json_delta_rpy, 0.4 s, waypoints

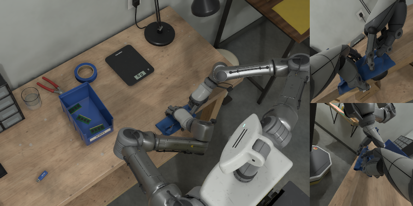R 451 -286 5, 1 18 -98, 2 98 18, 0, tips 27 86 102, 31 119 131, 5 43 71, -10 41 64. L 471 -184 4, 29 -2 -96, -95 8 -29, 85, tips 10 0 134, 25 -101 136, 7 -101 135, -11 -102 132. Base. Camera -20 543 1586, 34 -38 -86, -68 -73 5

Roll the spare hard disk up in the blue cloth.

{"right": {"position": {"x": 0.4, "y": -0.3, "z": 1.9}, "thumb": {"thumb_x": 0.0, "thumb_y": -0.5, "thumb_z": 0.4}, "index": {"index_x": -1.0, "index_y": -0.9, "index_z": -0.3}, "middle": {"middle_x": 0.2, "middle_y": -0.2, "middle_z": -1.4}, "ring": {"ring_x": -0.1, "ring_y": 0.3, "ring_z": -0.2}}, "left": {"position": {"x": 0.1, "y": 0.0, "z": 0.0}, "thumb": {"thumb_x": 0.3, "thumb_y": -0.4, "thumb_z": 0.0}, "index": {"index_x": 0.0, "index_y": -0.2, "index_z": 0.0}, "middle": {"middle_x": 0.1, "middle_y": -0.3, "middle_z": 0.0}, "ring": {"ring_x": 0.1, "ring_y": -0.3, "ring_z": 0.0}}, "base": {"forward": 0.1, "left": 0.1, "turn_left": 0.0}}
